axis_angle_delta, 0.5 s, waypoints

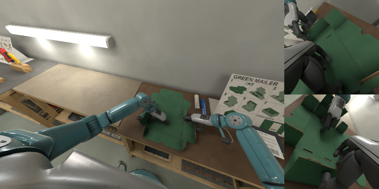R 460 -171 43, 3 7 -100, 35 93 7, 30, tips 16 15 107, 16 77 108, 6 43 74. L 434 19 6, 1 -2 -100, -10 100 -2, 35, tips 14 -12 112, 16 -82 114, 7 -44 74. Base. Head 19 47. Camera 127 27 587, 65 22 -73, 32 -95 0

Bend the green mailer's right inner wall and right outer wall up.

right position: 0.1 -0.5 0.0; rotation: -0.93 0.33 0.16 1.9; gripper: 2.9; thumb: 0.0 0.1 0.0; index: 0.0 -0.3 0.0; middle: 0.0 0.0 0.0
left position: -0.1 0.1 -1.2; rotation: 0.77 0.40 0.49 1.3; gripper: 4.0; thumb: 0.2 -0.1 0.1; index: -0.2 -1.0 0.2; middle: 0.0 0.0 0.0
base: 0.0 0.0 0.0
